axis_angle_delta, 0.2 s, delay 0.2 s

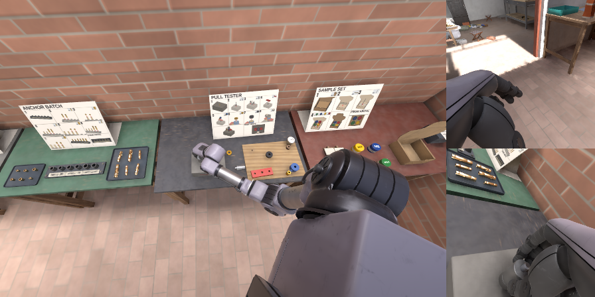R 495 -303 896, 5 1 -100, 99 -16 4, 22, tips 15 30 124, 22 67 126, 5 66 125, -12 59 122, -31 60 109. L 231 326 981, 50 12 -86, 35 -93 7, 96, tips 15 12 123, 26 -105 124, 5 -106 125, -16 -106 122, -40 -102 103. Base. Head -59 63. Camera 192 -54 1748, 23 -39 -89, -86 -51 0

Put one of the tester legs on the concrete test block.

right position: -0.1 0.0 -0.1; gripper: 3.7; thumb: 0.1 -0.9 -0.1; index: 0.1 0.8 -0.1; middle: 0.0 0.9 -0.1; ring: -0.1 1.2 0.0; little: -0.2 1.1 0.0
left position: 0.0 0.0 0.0
base: 0.0 0.0 0.0
head: 0.1 0.0
